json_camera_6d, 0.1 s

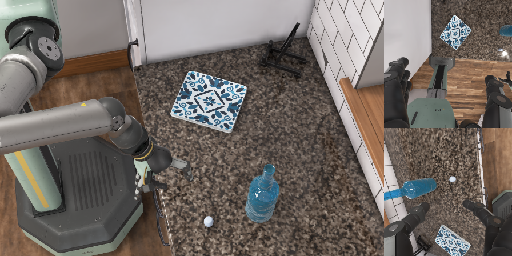R -46 136 1482, 45 55 70, -89 30 34, 57, tips 0 -42 145, 23 102 129, 0 33 147, -23 102 129. L -17 -420 1435, 0 51 86, 22 84 -50, 126, tips 0 76 145, 23 -74 147, 0 -74 147, -23 -74 147. Camera 1598, 0 -51 -86
{"right": {"position": [-0.046, 0.136, 1.482], "rotation": [0.029, 0.778, -0.627, -0.891, 0.305, 0.337], "gripper": 0.057, "thumb": [0.000, -0.042, 0.145], "index": [0.023, 0.102, 0.129], "middle": [0.000, 0.033, 0.147], "ring": [-0.023, 0.102, 0.129]}, "left": {"position": [-0.017, -0.420, 1.435], "rotation": [0.977, -0.183, 0.113, 0.215, 0.839, -0.500], "gripper": 0.126, "thumb": [0.000, 0.076, 0.145], "index": [0.023, -0.074, 0.147], "middle": [0.000, -0.074, 0.147], "ring": [-0.023, -0.074, 0.147]}}

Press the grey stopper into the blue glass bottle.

{"right": {"position": [-0.028, 0.162, 1.514], "rotation": [0.196, 0.643, -0.741, -0.811, 0.531, 0.246], "gripper": 0.050, "thumb": [0.000, -0.035, 0.145], "index": [0.023, 0.102, 0.129], "middle": [0.000, 0.031, 0.146], "ring": [-0.023, 0.102, 0.129]}, "left": {"position": [-0.016, -0.420, 1.435], "rotation": [0.977, -0.184, 0.112, 0.215, 0.838, -0.501], "gripper": 0.126, "thumb": [0.000, 0.076, 0.145], "index": [0.023, -0.074, 0.147], "middle": [0.000, -0.074, 0.147], "ring": [-0.023, -0.074, 0.147]}}
